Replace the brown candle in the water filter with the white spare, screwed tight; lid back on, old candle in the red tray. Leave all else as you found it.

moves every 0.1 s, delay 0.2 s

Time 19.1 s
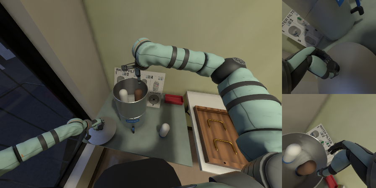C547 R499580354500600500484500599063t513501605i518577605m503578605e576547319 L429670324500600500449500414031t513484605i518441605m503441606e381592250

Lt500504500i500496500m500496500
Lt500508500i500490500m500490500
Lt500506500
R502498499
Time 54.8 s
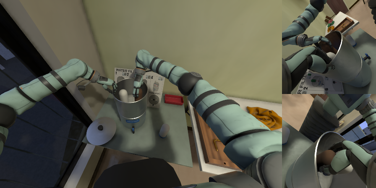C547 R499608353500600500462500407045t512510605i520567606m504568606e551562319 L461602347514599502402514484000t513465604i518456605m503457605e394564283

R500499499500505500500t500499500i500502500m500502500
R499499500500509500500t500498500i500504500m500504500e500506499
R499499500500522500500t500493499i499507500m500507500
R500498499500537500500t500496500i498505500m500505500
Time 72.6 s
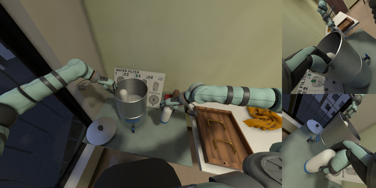C547 R541615327500600500409500541044t512512604i519568605m504568605e624552284 L461602348513599502402514484000t513465604i518456605m503457605e394564284

R484451509500502500500t505535489i497476494m500487497
R483451509t505528493i497481496m500490498
R483450508501502501500t504520497i499486498m501493499
R482450508501502501500t503514498i498490499m500495499e486483514
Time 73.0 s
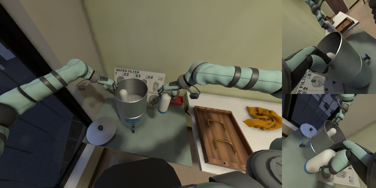C547 R535594332501600499410501543044t512511605i519569605m503568605e621545288 L462602348513599502402514484000t513465604i518456605m503457605e394564284

R482452509500502500500t501511498i499492499m500496499e483482516
R480455510500502500500t500510499i499493500m500497500e480484518
R474465513500502500500t500515498i499490499m501496499 Lt505462473i498526482
R467475516500502500500t501528494i499481497m501491498
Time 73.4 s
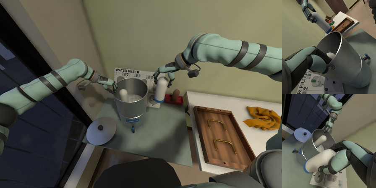C547 R527572337500600500411500546046t514510604i518569605m503568605e614537294 L462602347513599502402514484000t513465604i518456605m503457605e394564284

R461486520501502500500t504542485i499471492m501486496
R458494522501502500500t505548479i499467489m501483495
R459503522501502501500t505547480i499467490
R464514519501502501500t504544482i500469491m501485496
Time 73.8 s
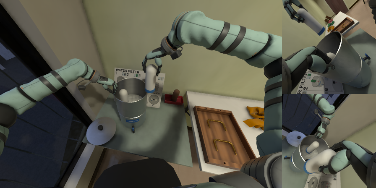C547 R512564345501600499412501548044t513511604i517569605m503568605e601533305 L462602347513599502402514484000t513465604i517456605m503457605e394564284

R476527512501502501500t503539487i501473494m501487497
R487539507501502500500t502531491i500479496m501490498
R495545502501502500500t501523495i499484498m501492499
R499544499501502501500t500516497i499489498m501495499
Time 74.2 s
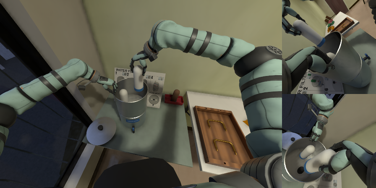C547 R499572352500600499414501551044t513512605i518569605m503568605e587536314 L462602347514599502402514484000t513465604i517456605m503457605e394564283

R501533498t500512498i499491499m501496499
R501521498t499510499i499493499m501497499
R501510498t500512498i499491499m500496499
Rt501522496i499485498m500493499
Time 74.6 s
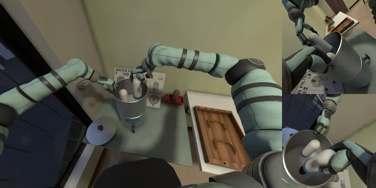C547 R498589353500600500415500553046t513510604i518569605m504569605e587546315 L462602347513599502402514484000t513465604i517456604m503457605e394564283

Rt503536490i499476495m500488498
Rt505548480i499467490m501483495
hold
Rt505546482i499469491m501484496
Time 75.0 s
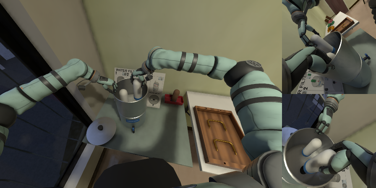C547 R498591353500600500415500553045t512511604i518568605m503568605e587548315 L462602347514599502402514484000t513465604i517456605m503457605e394564283

R501497499500501500500t504541486i499472493m501486497
Rt504534490i499477495m501488498
R501498498t503526494i498482497m501491498
Rt502518497i498488499m500494499
